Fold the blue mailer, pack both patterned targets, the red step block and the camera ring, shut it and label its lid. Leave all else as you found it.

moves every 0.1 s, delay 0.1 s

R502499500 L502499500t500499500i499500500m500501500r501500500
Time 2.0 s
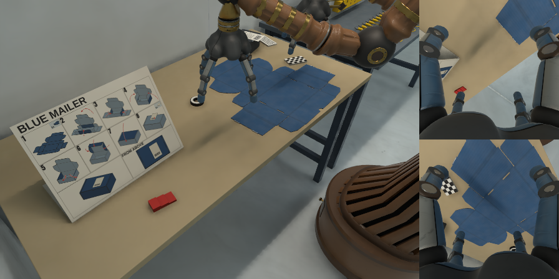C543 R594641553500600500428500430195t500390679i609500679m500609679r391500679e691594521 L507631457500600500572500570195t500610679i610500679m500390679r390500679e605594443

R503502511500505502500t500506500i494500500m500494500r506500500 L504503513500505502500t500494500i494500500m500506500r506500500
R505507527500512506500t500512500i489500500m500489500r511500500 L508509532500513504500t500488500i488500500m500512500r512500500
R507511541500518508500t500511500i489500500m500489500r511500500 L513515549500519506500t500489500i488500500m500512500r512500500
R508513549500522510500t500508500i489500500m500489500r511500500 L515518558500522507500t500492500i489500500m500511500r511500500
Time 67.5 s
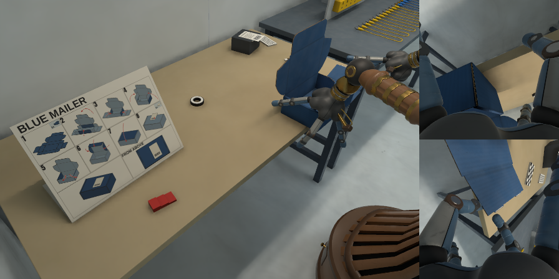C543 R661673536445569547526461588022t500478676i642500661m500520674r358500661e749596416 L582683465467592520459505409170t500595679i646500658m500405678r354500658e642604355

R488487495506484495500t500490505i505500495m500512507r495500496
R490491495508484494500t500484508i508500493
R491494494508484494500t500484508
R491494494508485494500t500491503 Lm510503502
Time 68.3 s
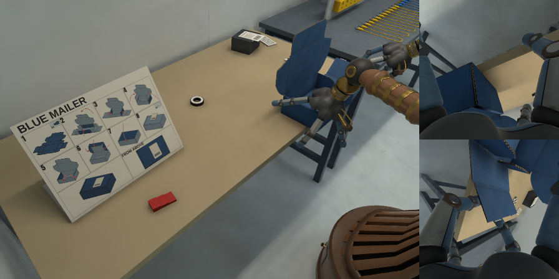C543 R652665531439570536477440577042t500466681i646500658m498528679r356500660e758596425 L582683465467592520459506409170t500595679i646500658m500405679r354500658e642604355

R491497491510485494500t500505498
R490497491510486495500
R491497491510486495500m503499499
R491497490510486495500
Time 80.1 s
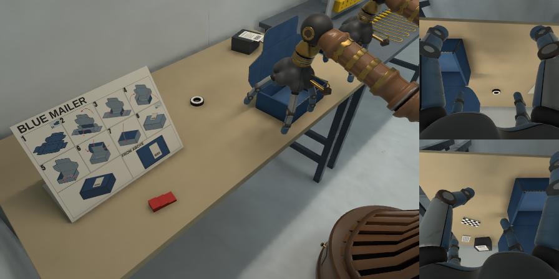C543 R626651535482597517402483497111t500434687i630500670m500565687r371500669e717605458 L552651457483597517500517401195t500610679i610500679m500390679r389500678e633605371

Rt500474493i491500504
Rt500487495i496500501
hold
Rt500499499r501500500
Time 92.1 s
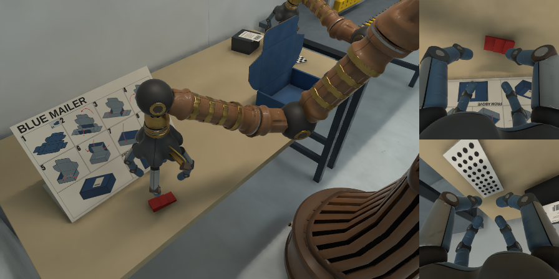C543 R583670643484591538415468541053t500463679i536500678m500535679r464500678e643628525 L458666393492599509496508400095t500558679i557500679m500443679r443500679e555636416

R515495484480512494500t500483500i519500500m500519500r481500500
R512496485480512494500t500482500i518500500m500518500r481500500
R508496487481512495500t500482500i518500500m500518500r482500500
R505496490484510496500t500483500i518500500m500518500r482500500
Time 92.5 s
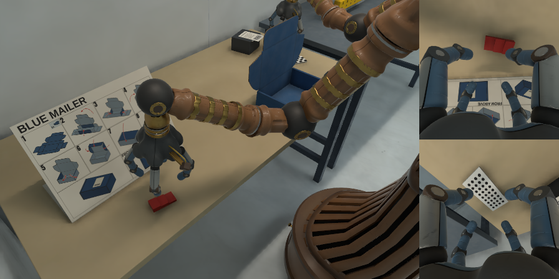C543 R589669636496599512423490563098t500440679i558500678m500558679r441500679e636619533 L458666393492599509496508400095t500558679i557500679m500443679r443500679e555636416

R503497494490506497500t500483500i518500500m500519500r482500500
Ri513500500
hold
hold
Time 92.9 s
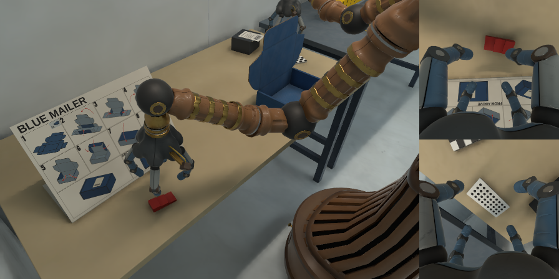C543 R590668633500600500428500569137t500421679i578500679m500578679r422500679e633613539 L458666393492599509496508400095t500558679i557500679m500443679r443500679e555636416

R500515501500499500500
R499531502
R500532501
R501523500
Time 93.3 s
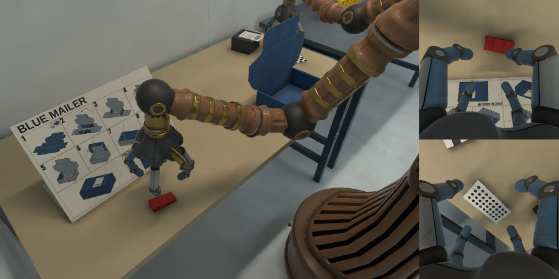C543 R589677634501600499427501568139t500421679i579500678m500580679r421500679e633613540 L458666393492599509496508400095t500558679i557500679m500443679r443500679e555636416

R502512500
hold
hold
R501500499
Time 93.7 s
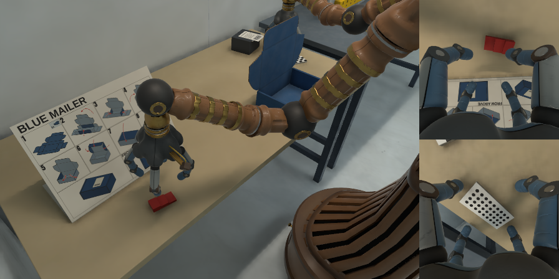C543 R589681634500600500427500568139t500421679i579500678m500580679r421500679e634613540 L458666393492599509496508400095t500558679i557500679m500443679r443500679e555636416

hold
hold
Rt500506500i494500500m500494500r506500500
Rt500512500i488500500m500489500r512500500
Rt500512500i487500500m500488500r512500500
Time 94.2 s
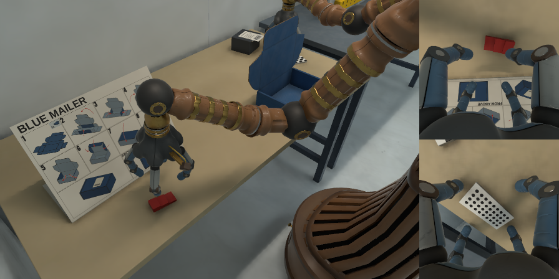C543 R589682634500600500427500568137t500422679i578500678m500579679r422500679e634614539 L458666393492599509496508400095t500558679i557500679m500443679r443500679e555636416

Rt500511500i488500500m500488500r512500500
Rt500511500i488500500m500488500r512500500
Rt500499500i488500500m500493500r512500500
Ri488500500m500501500r512500500
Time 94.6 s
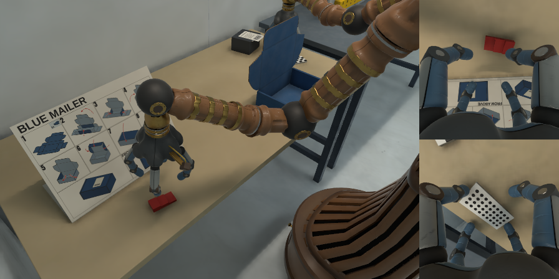C543 R589681634500600500427500568112t500435679i563500678m500566679r437500679e634614539 L458666393492599509496508400095t500558679i557500679m500443679r443500679e555636416

Ri489500500r512500500
Ri489500500r512500500
Ri489500500r512500500
Ri489500500r512500500
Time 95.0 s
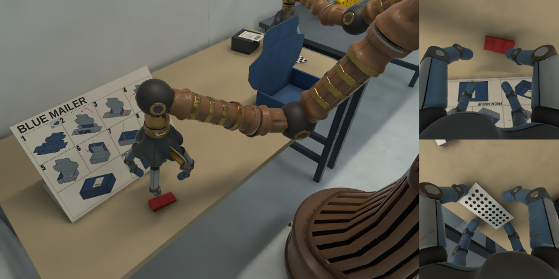C543 R589681634500600500427500568115t500433679i549500679m500567679r452500679e634614539 L458666393492599509496508400095t500558679i557500679m500443679r443500679e555636416

Ri489500500r512500500
Ri488500500r512500500
Ri488500500r500501500
Rt500501500i498500500m500499500r502501499
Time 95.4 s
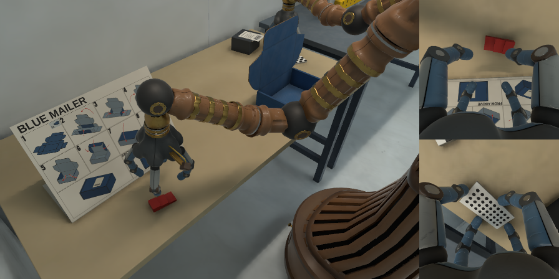C543 R589681634500600500427500568115t500432679i536500679m500567679r465499680e634614539 L458666393492599509496508400095t500558679i557500679m500443679r443500679e555636416

Rt500506499i493500496m500491499r509500496
Rr511500496
hold
Rt500505499i494500498m500493499r509500497
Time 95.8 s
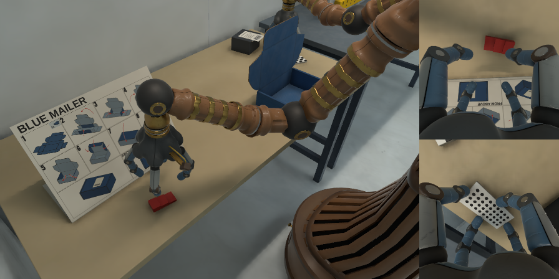C543 R589681634500600500427500568108t500436678i531500678m500563679r467500678e634614539 L458666393492599509496509400095t500558679i557500679m500443679r443500679e555636416

Rt500505500i493500498m500492499r509500497
Rt500505500i492500497m500492499r510500497
R502497499t500504500i491500496m500492499r511501496
R502489498i490500496m500491499r513501495
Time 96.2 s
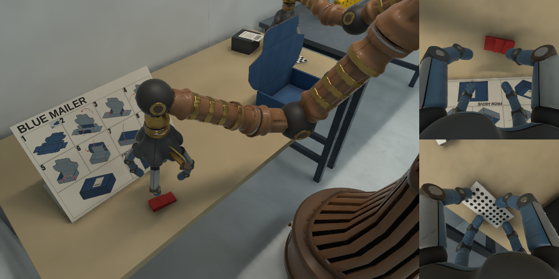C543 R589681634500600500427500568098t500441678i531500678m500560678r469499678e634614539 L458666393492599509496509400095t500558679i557500679m500443679r443500679e555636416

R502482496500499500500t500504499i488500495m499490498r514501494
R504479491500497500500t500505499i487501494m499489498r515501493
R509482481500495500500t500506499i486501494m499488498r516501493
R513488470500493500500t500507498i485501493m499487497r517501492
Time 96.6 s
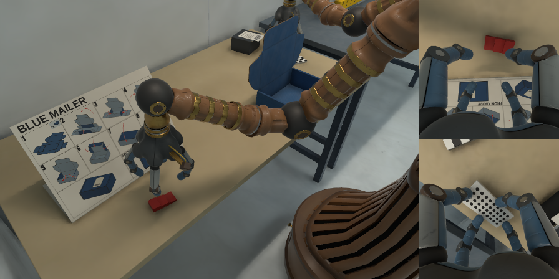C543 R590675632500600500425500567098t500442678i531499678m501559678r469499679e634615537 L458666393492599509496508400095t500558679i557500679m500443679r443500679e555636416

R515493465499492500500t500508498i484501492m499485497r518501491
R515496467499492500500i483501492r519501491
R511497476499494500500e506512484
R505499489
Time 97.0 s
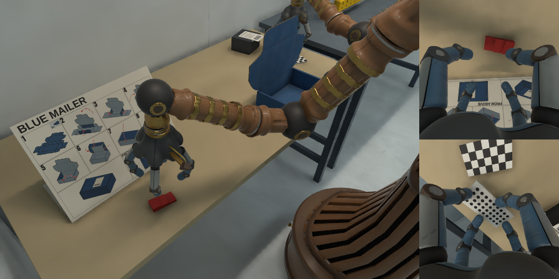C543 R596671618500600501418499558097t500442678i531499678m501559678r469499679e640626526 L458666393492599509496509400095t500558679i557500679m500443679r443500679e555636416

hold
hold
hold
hold
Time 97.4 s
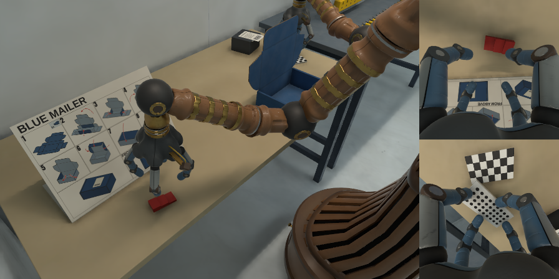C543 R597671616500600500417500556097t500442678i531499678m501559678r469499679e640627524 L458666393492599509496508400095t500558679i557500679m500443679r443500679e555636416

R502499499
Re500494501 L501500500e501495500
R501500500e500490501 L501500500e503492499
Re500488501 Le504490499
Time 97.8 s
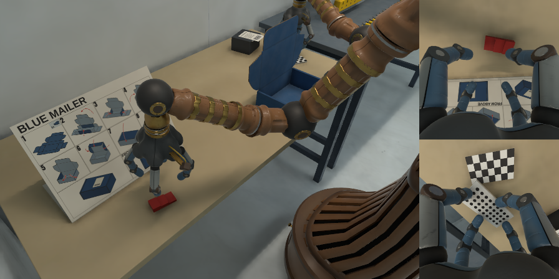C543 R597671615500600500417500556097t500442678i531499678m501559678r469499679e641626524 L458666393492599509496508400095t500558679i557500679m500443679r443500679e555635416

Re501488500 Le504489499
Re501486500 Le505487499
Re502484500 Le505486498
Re502483500 Le506484498
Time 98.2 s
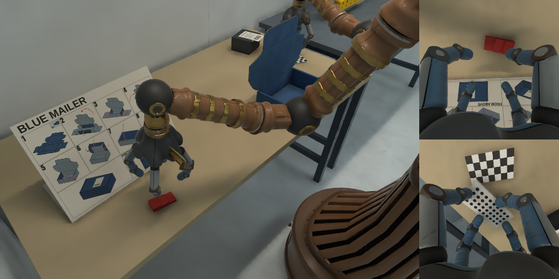C543 R597671616500600500417500556097t500442678i531499678m501559678r469499679e642621523 L457666393492599509496509400095t500558679i557500679m500443679r443500679e558631415

Re502481500 Le506483498
Re501480500 Le506482498
Re501480500 Le506482498
Re501480501 Le505482498
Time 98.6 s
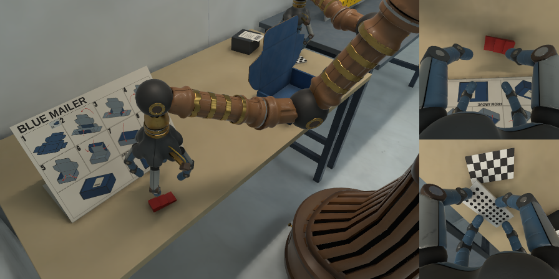C543 R597671616500600500417500556097t500442678i531499678m501559678r469499679e643614523 L458666393492599509496509400095t500558679i557500679m500443679r443500679e560623414

Re501480501 Le505482498
Re501480501 Le504482498
Re501480502 Le504482498
Re501479502 Le503482499
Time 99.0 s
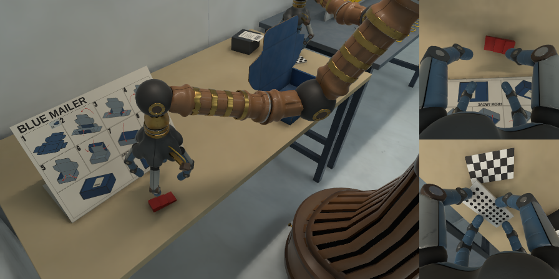C543 R597671616500600500417500556097t500442678i531499678m501559678r469499679e644605522 L458666393492599509496509400095t500558679i557500679m500443679r443500679e563616413

Re500479502 Le503481499
Re500481503 Le502483499
Re499484503 Le502486499
R501498499e499486503 Le501489500
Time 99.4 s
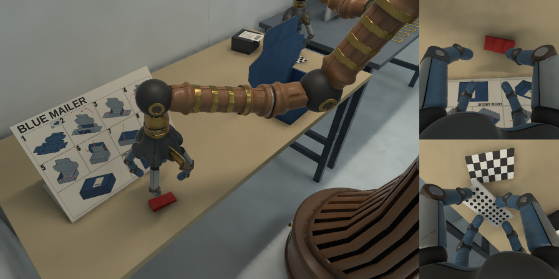C543 R597671616500600500417500556097t500442678i531499678m501559678r469499679e645597523 L458666393492599509496509400095t500558679i557500679m500443679r443500679e564608412

Re499489503 L502498500e500491500
R502498500 L501497500e500493500
R502498500 Le499495501
hold
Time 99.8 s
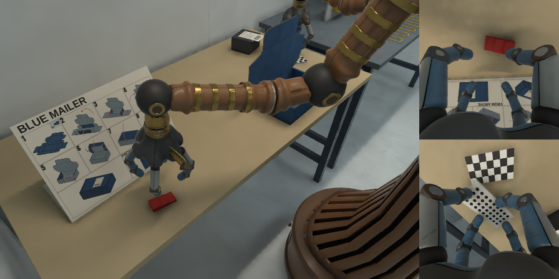C543 R597671615500600500417500556097t500442678i531499678m501559678r469499679e645593523 L458666393492599509496509400095t500558679i557500679m500443679r443500679e565604411

hold
R503498497500499500500 L502499499500498500500
R510496483502498501500 L502499494499489498500
R518493468504496503500 L502499489498480496500
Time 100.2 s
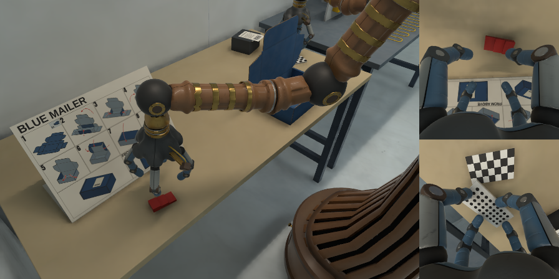C543 R597671615500600500417500556097t500442678i531499678m501559678r469499679e645593522 L458666393492599509496508400095t500558679i557500679m500443679r443500679e565603411

R522492459504495504500 L502499485497474495500
R523491456504495504500 L502499483497470495500
R522491456503495504500 L500499486497473495500
R521491456503495503500 L501500490497479496500
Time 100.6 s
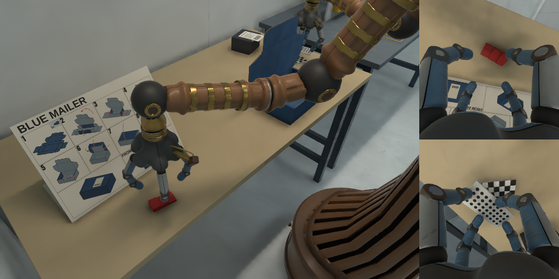C543 R605668599495600507414492550097t500442678i531499678m501559678r469499679e661605504 L458666387496600503535504406095t500558679i557500679m500443679r443500679e561602413

R519491456503495502500 L501499495498488498500
R518490455502495502500
R516489454502495502500
R514488454502495502500
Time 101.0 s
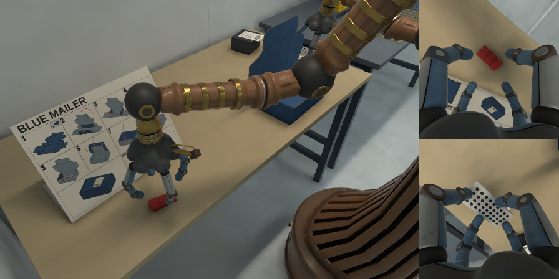C543 R612664582491599511411487543097t500442678i531499678m501559678r469499679e682610489 L458667384500600500553500415095t500558679i557500679m500443679r443500679e558600414

R511487454501495502500
R508487453501494501500 L501499500
R503486453501494500500
R499486454501494500500
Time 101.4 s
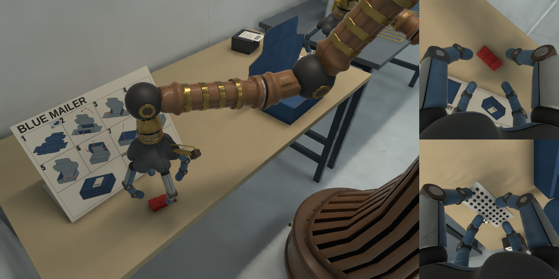C543 R617658559487598515408483535097t500442678i531499678m501559678r469499679e700611478 L458667384500600500553500415095t500558679i557500679m500443679r443500679e558600414

R493486454501493500500
R488487455500493499500
R481488458499493498500
R475489461499492498500
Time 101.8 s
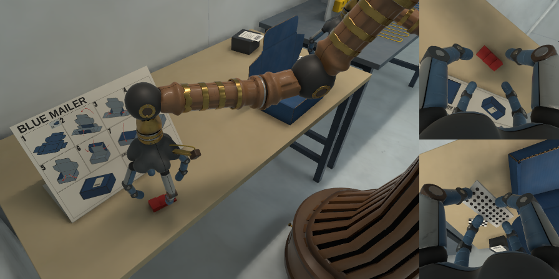C543 R614652539486598516405483525097t500442678i531499678m501559678r469499679e709609474 L458667384500600500553500415095t500558679i557500679m500443679r443500679e558600414

R469492465498492497500
R465496469497492496500
R462501473496491495500
R461507477494490494500
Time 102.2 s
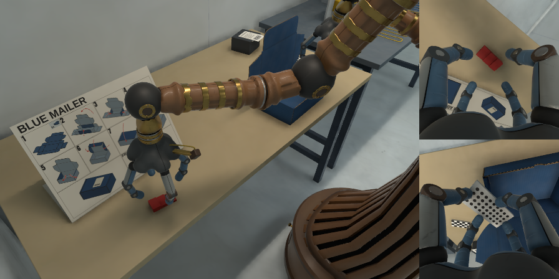C543 R601649523489599512402488514097t500442678i531499678m501559678r469499679e701611477 L458667384500600500553500415095t500558679i557500679m500443679r443500679e558600414

R467515481493490493500
R476520485493491493500
R488513491495494496500
R497503498
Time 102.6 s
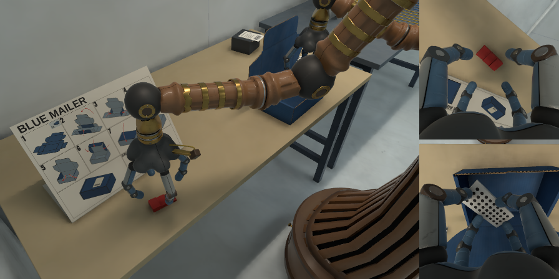C543 R586656514499600502400499500097t500442678i531499678m501559678r469499679e683611482 L458667384500600500553500415095t500558679i557500679m500443679r443500679e558600414

hold
R502498500
hold
hold
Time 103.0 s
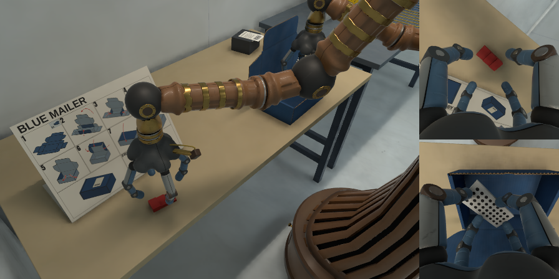C543 R585657514500600500400500498097t500442678i531499678m501559678r469499679e682611482 L458666384500600500553500415095t500558679i557500679m500443679r443500679e558600414

R498520503
R496539506
R498543505
R499537503
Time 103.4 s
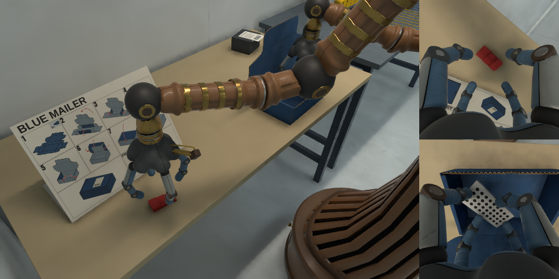C543 R584666515501600500400501498097t500442678i531499678m501559678r469499679e682611482 L458667384500600500553500415095t500558679i557500679m500443679r443500679e558600414

R501529501
R502520500
R502509499
R501502499
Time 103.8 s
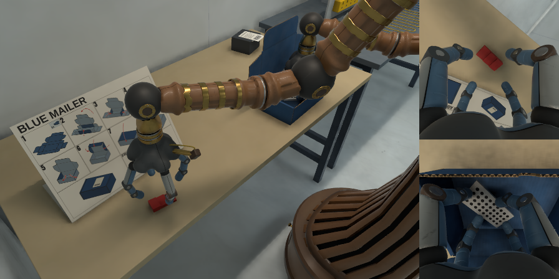C543 R583679516501600500400501498097t500442678i531499678m501559678r469499679e682611482 L458667384500600500553500415095t500558679i557500679m500443679r443500679e558600414

hold
hold
Rr518501491
R501499500t500504499i495501496m499490498r506501495
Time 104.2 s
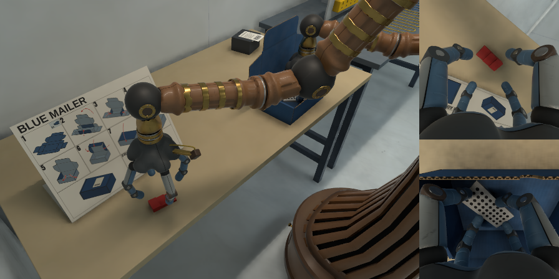C543 R583680515500600500400500498097t500442678i531499678m501559678r469499679e683611482 L458667384500600500553500415095t500558679i557500679m500443679r443500679e558600414

R501498500t500497500i519501501m499501500r482501500
R501496500t500491501i532501501m499508501r468501501
R501492500t500491501i535500502m500510501r465501502
R502486500i522500500
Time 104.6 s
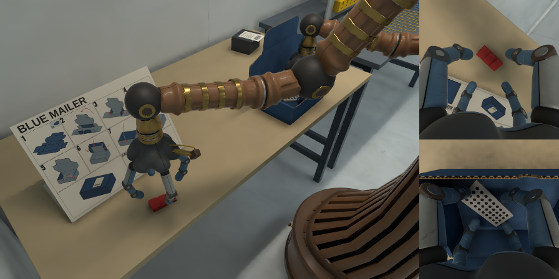C543 R583679515500600500400500498107t500436679i553500679m500562679r448500679e682611482 L458667384500600500553500415095t500558679i557500679m500443679r443500679e558600414

R503473499t500498500
R504462498
R505459497
R505462496
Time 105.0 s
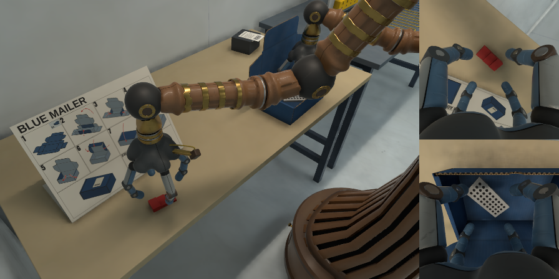C543 R584666515499600500400499498116t500432679i568500679m500568679r433500679e683611482 L458667384500600500553500415095t500558679i557500679m500443679r443500679e558600414

R504477497
R502492499
hold
hold
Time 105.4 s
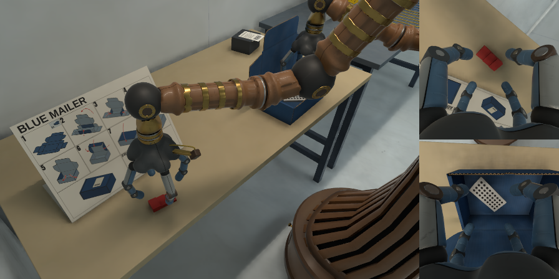C543 R585658514500600500400500498116t500432679i568500679m500568679r433500679e682611482 L458667384500600500553500415095t500558679i557500679m500443679r443500679e558600414

hold
hold
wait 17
Re497500497
hold
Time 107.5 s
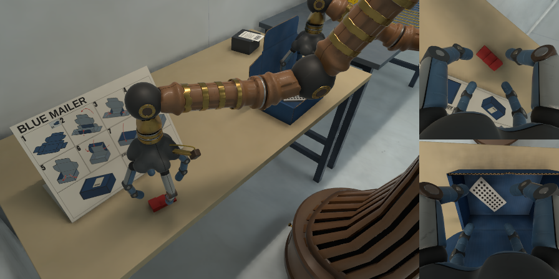C543 R585658514500600500400500498116t500432679i568500679m500568679r433500679e682611482 L458667384500600500553500415095t500558679i557500679m500443679r443500679e558600414

hold
hold
hold
hold
